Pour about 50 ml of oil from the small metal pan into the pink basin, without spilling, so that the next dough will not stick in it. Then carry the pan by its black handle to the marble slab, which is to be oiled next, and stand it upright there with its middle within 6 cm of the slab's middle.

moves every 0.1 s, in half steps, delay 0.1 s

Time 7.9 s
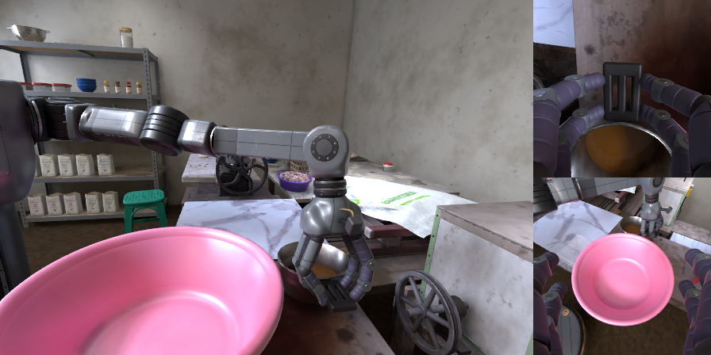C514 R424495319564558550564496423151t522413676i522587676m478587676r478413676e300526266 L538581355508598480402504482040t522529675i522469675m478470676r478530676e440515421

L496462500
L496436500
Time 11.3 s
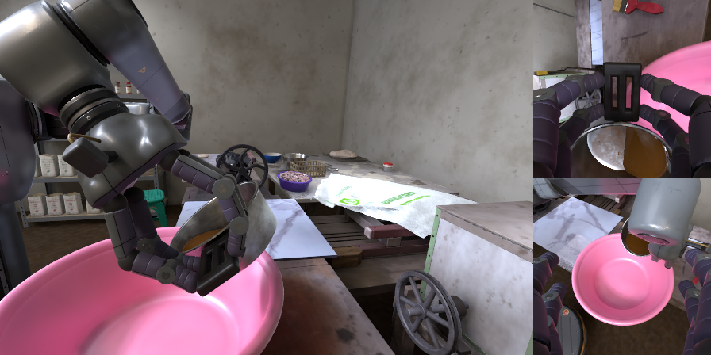C514 R423495319564558550564496423151t522413676i522587676m478587676r478413676e299526266 L490539316563577491422562486040t522529675i522470675m478470676r478530676e442509426

hold
hold
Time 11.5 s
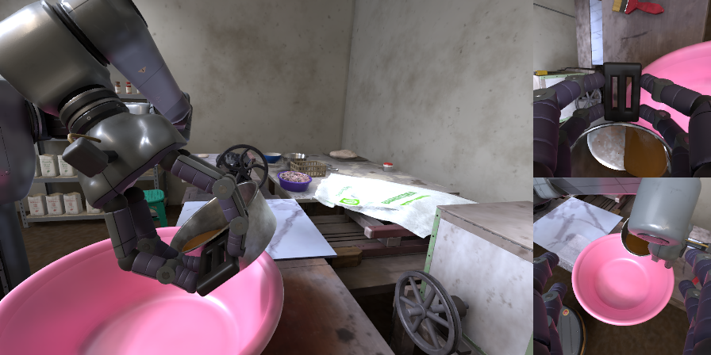C514 R423495319564558550564496423151t522413676i522587676m478587676r478413676e299526266 L490539316563577491422562486040t522529675i522469675m478470676r478530676e442509426

Lt500469487m500547475
hold
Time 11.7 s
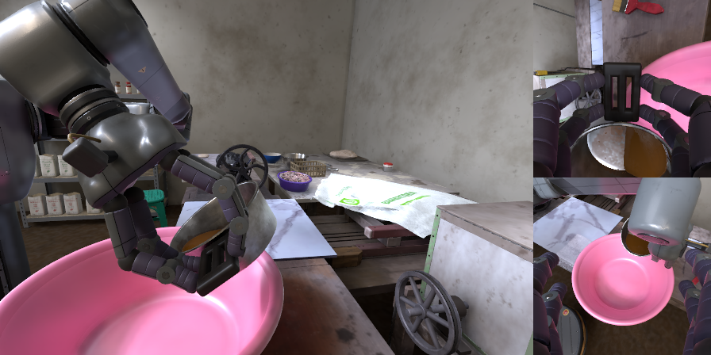C514 R423495319564558550564496423151t522413676i522587676m478587676r478413676e299526266 L490539316563577491422562486040t522529675i522470675m478470676r478530676e442509426

R482490485 L498494501504500498500
R460474460 L496492502503500496500
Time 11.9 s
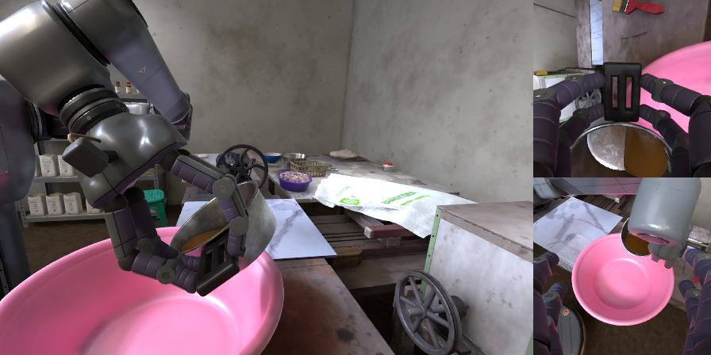C514 R423495319564558550564496423151t522413676i522587676m478587676r478413676e299526266 L490539316563577491422562486040t522529675i522470675m478470676r478530676e442509426

R440462442 L492492502503500489500
R431458433 L488492500506500483500
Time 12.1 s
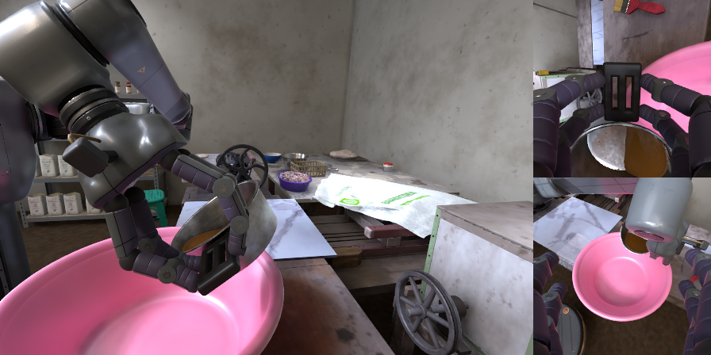C514 R420493315564558550564496423151t522413676i522587676m478587676r478413676e296525265 L490539316564576491423563486040t522529675i522470675m478470676r478530676e442509426

R431458433 L485496497508500477500
R436460437 L483496498506500474500
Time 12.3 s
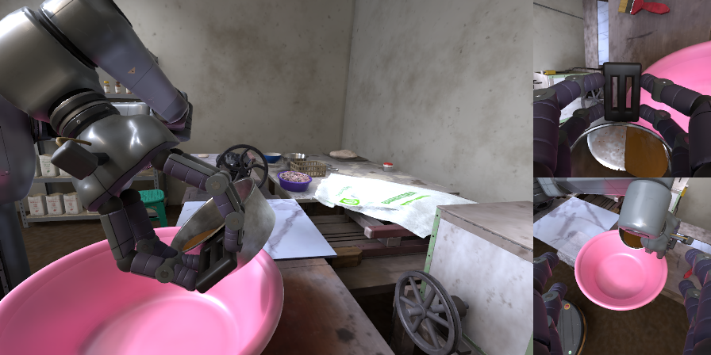C514 R412488307565557550564495423151t522413676i522587676m478587676r478413676e290523265 L489538316569572492427568487040t522529675i522470675m478470676r478530676e442508427

R445466446 L486500499507500476500e496484497
R454472459e475486500 L488498500507500480500e496478497
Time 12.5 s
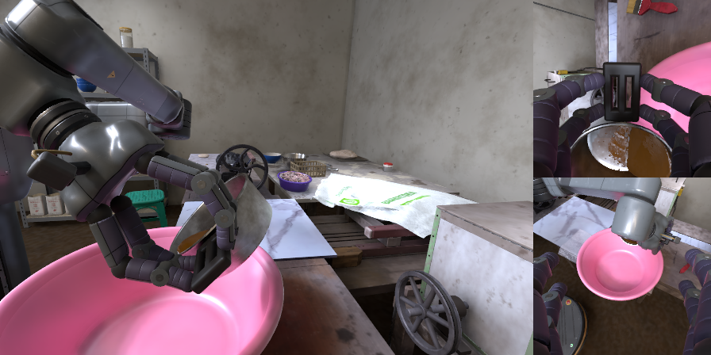C514 R405484300565557550564495423151t522413676i522587676m478587676r478413676e285522265 L487538316576565493435575488040t522529675i522470675m478470676r478530676e442508426

R470480471 L490498499506500485500e496478493
R484486484 L488498500506500485500e496478493
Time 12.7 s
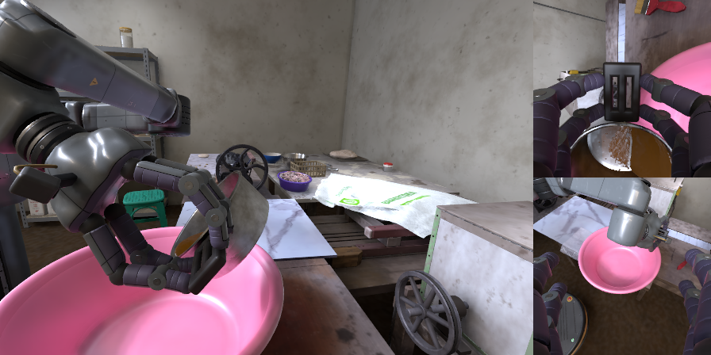C514 R400481295564558550564496423151t522413676i522587676m478587676r478413676e282521265 L487538316581559494441580490040t522529675i522470675m478470676r478530676e441506426

R493496495 L488502500506500485500e495480491
L490500499506500485500e495480491
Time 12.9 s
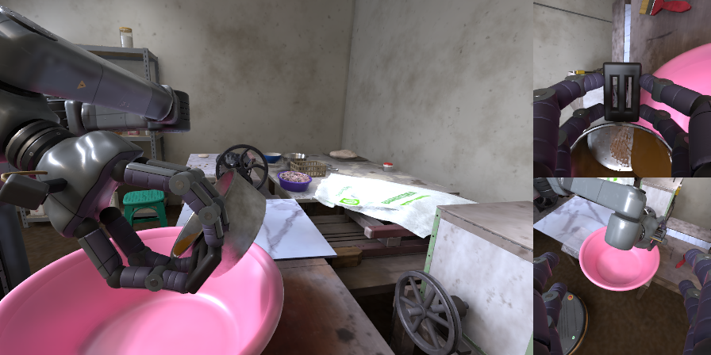C514 R398479293564558551564496423151t522413676i522587676m478587676r478413676e281520265 L486538315584554494446583490040t522529675i522470675m478470676r478530675e441503425

L493500499506500490500e496488493
hold
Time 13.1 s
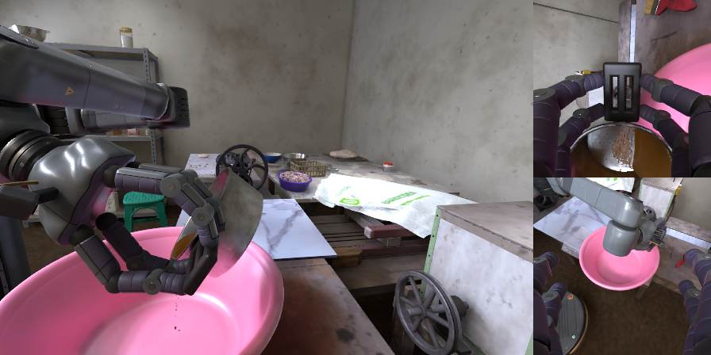C514 R398479293564558550564496423151t522413676i522587676m478587676r478413676e281520265 L485538315587549495450586491040t522529675i522470675m478470676r478530675e441501425

hold
hold
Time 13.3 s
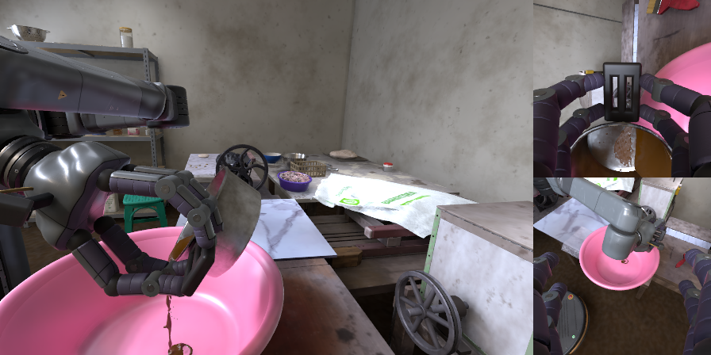C514 R398479293564558550564496423151t522413676i522587676m478587676r478413676e281520265 L484539315588548495452587492040t522529675i522470675m478470676r478530675e441501424

hold
R498500501
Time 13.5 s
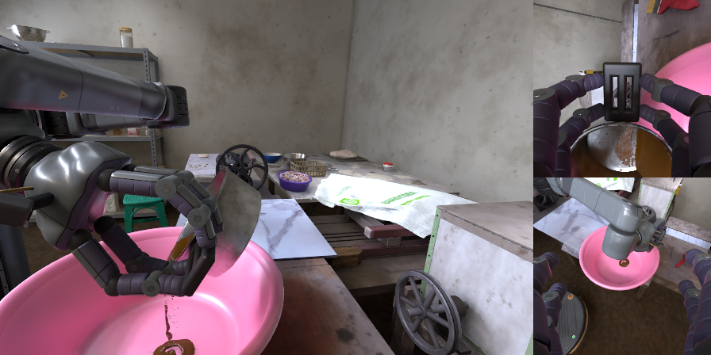C514 R398479293564558550564496423151t522413676i522587676m478587676r478413676e281520265 L484539315587548495452587492040t522529675i522470675m478470676r478530675e441501424

hold
hold
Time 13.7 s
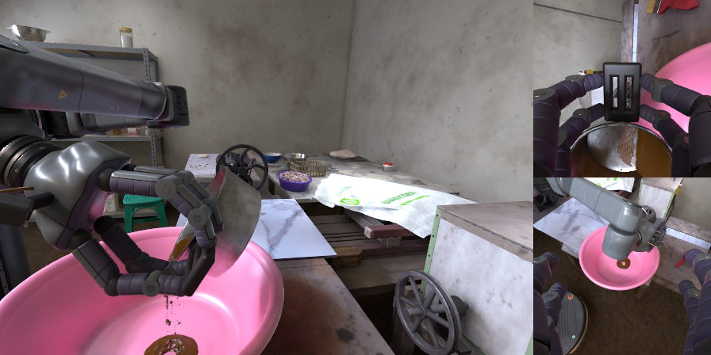C514 R398479293564558550564496423151t522413676i522587676m478587676r478413676e281520265 L484539315587548495451587492040t522529675i522470675m478470676r478530675e441501424

hold
hold
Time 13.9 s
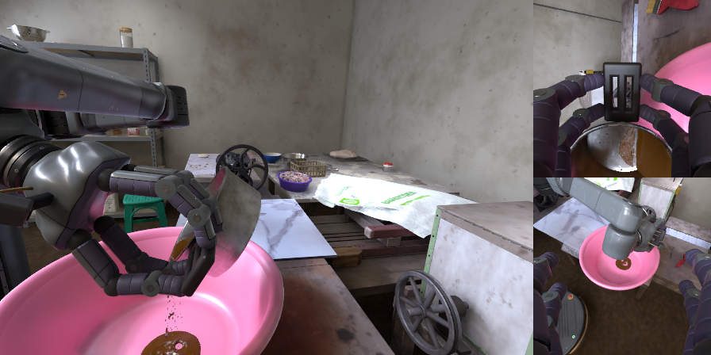C514 R398479293564558550564496423151t522413676i522587676m478587676r478413676e281520265 L484539315587548495451587492040t522529675i522470675m478470676r478530675e441501424

hold
Lr500453476
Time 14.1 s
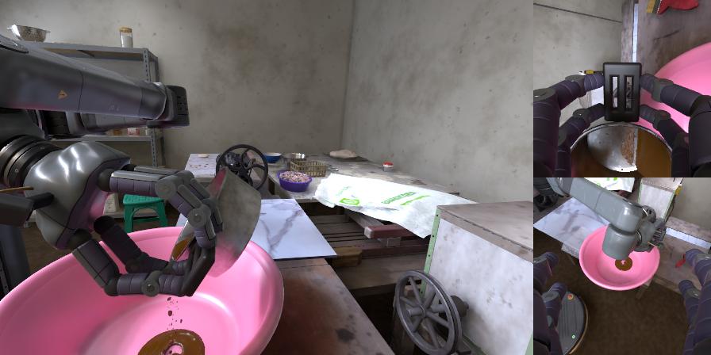C514 R398479293564558550564496423151t522413676i522587676m478587676r478413676e281520265 L484539315587548495451587492040t522529675i522470675m478470676r478530675e441501424

L498496501502500499500
hold
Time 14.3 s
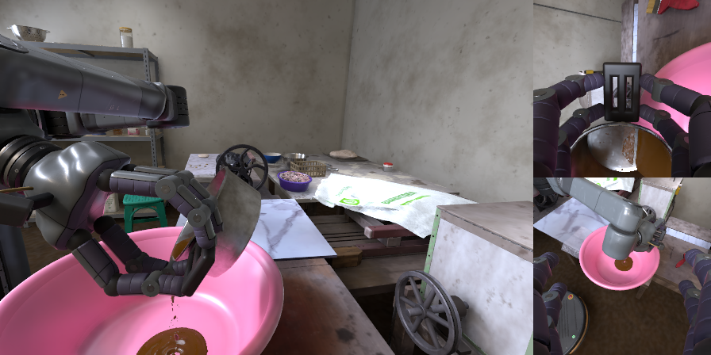C514 R398479293564558550564496423151t522413676i522587676m478587676r478413676e281520265 L484539315587548495451587492040t522529675i522470675m478470676r478530675e441501424

hold
hold
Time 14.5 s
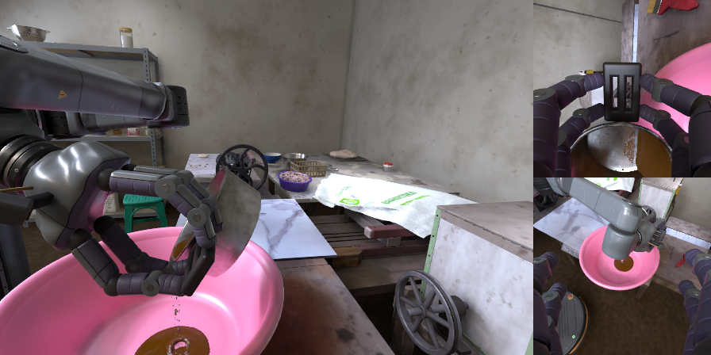C514 R398479293564558550564496423151t522413676i522587676m478587676r478413676e281520265 L484538315588548495452587492040t522529675i522470675m478470676r478530675e441501424

L498498501
hold
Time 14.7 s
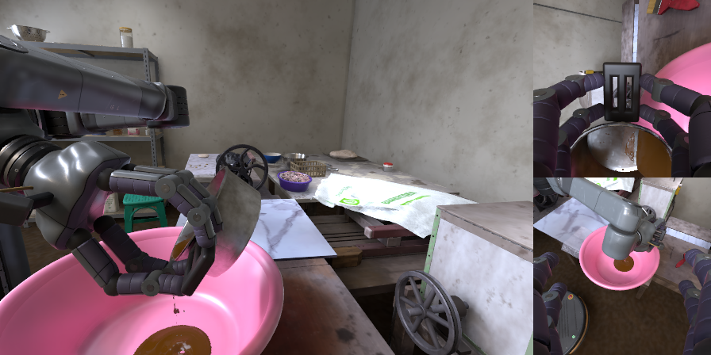C514 R398479293564558550564496423151t522413676i522587676m478587676r478413676e281520265 L484538315588548495452587491040t522529675i522470675m478470676r478530675e441501424

L504496503501500506500
L511494503501500518500
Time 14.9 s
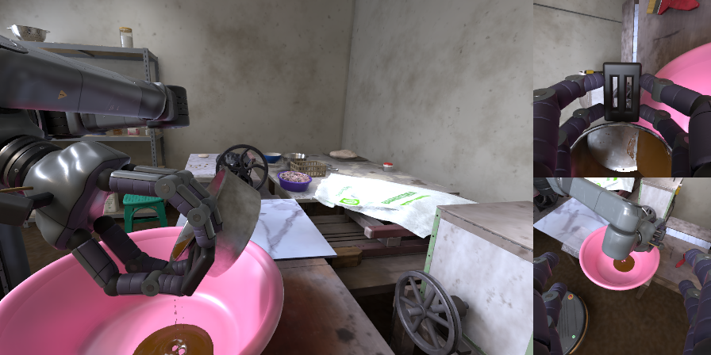C514 R398479293564558550564496423151t522413676i522587676m478587676r478413676e281520265 L484539315588548495452587491040t522529675i522470675m478470676r478530675e441501424

L515492503498498526500
L516492505497498527500
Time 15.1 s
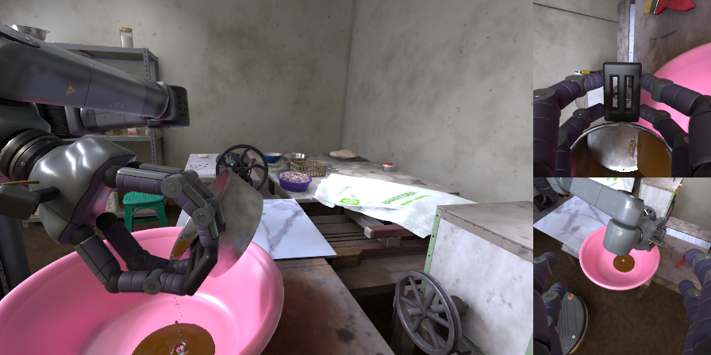C514 R398479293564558550564496423151t522413676i522587676m478587676r478413676e281520265 L485538315584554494446584491040t522529675i522470675m478470676r478530675e441501425

L511494503499500519500
L504496503500502509500
